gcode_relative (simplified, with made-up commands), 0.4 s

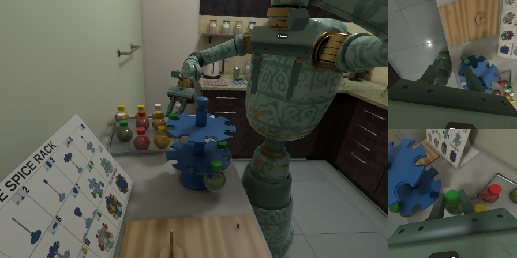R 517 -21 183, 52 54 -66, 72 -69 0, 35. L 422 403 391, 1 0 -100, 75 -67 1, 60. Base. Camera 738 778 510, -33 -84 -42, -94 34 4

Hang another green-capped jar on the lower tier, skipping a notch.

T1 G91 G1 X-11.3 Y38.5 Z-42.2 A-0.1 B0.0 C6.3 S0.0
